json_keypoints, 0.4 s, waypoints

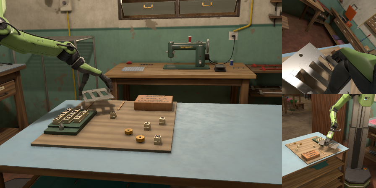R 353 -425 84, -2 -19 -98, 94 -35 5, 96, tips 16 -23 117, 21 113 120, 4 112 123, -12 111 120. Base. Camera -257 -1473 407, 62 74 -27, 76 -65 -3
{"arm": {"points": [355.3, -402.7, 202.3, 298.6, -404.7, 81.7, 407.1, -445.4, 87.1], "thumb": [15.5, -23.0, 117.3], "index": [21.0, 113.1, 119.7], "middle": [4.3, 111.5, 122.8], "ring": [-12.3, 111.2, 119.7]}, "base": [0.0, 0.0, 0.000]}

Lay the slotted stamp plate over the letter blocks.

{"arm": {"points": [397.3, -375.8, 202.6, 337.7, -372.3, 83.4, 444.4, -418.0, 85.2], "thumb": [13.4, -13.0, 120.3], "index": [20.8, 101.6, 123.7], "middle": [5.3, 101.6, 124.8], "ring": [-11.6, 105.8, 121.6]}}
